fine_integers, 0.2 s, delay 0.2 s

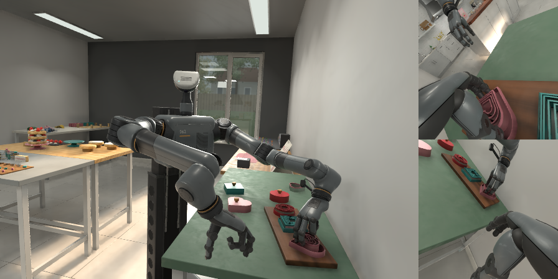R 666 -258 105, -1 -1 -100, 36 93 -1, 85, tips 17 -4 123, 28 97 125, 6 97 124, -13 40 67. L 695 91 56, 2 1 -100, -8 100 1, 69, tips 17 -3 124, 27 -88 125, 6 -89 125, -13 -42 57. Base. Camera 1103 -687 481, -77 62 -13, 62 78 5
66598,-25772,10547,-5665,-30830,174,8518,1681,-435,12330,2821,9738,12457,560,9728,12443,-1311,4036,6672,69545,9109,5571,-1189,31201,128,6938,1652,-290,12367,2736,-8845,12478,560,-8911,12486,-1345,-4182,5714,0,0,0

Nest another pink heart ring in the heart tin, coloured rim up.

66589,-25761,10558,-5665,-30831,177,8518,1697,-394,12334,2853,9714,12454,560,9710,12440,-1326,3985,6610,69601,9124,6107,-1267,31157,84,7412,1595,-20,12353,2744,-9172,12476,560,-9185,12439,-1342,-4159,5850,-3,0,3
